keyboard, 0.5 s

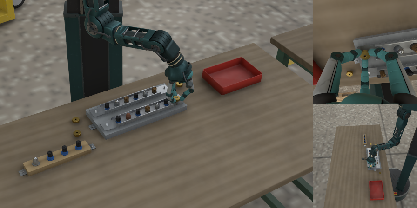R 120 1186 1522, 0 100 0, -99 0 14, 19, tips 0 -18 152, 16 9 152, -15 9 152. Base. Camera 1229, 2 63 78, 100 -4 0

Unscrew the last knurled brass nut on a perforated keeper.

> f2 q17 x17 thumb 0 12 -7 index -15 -8 -12 middle 14 -8 -12
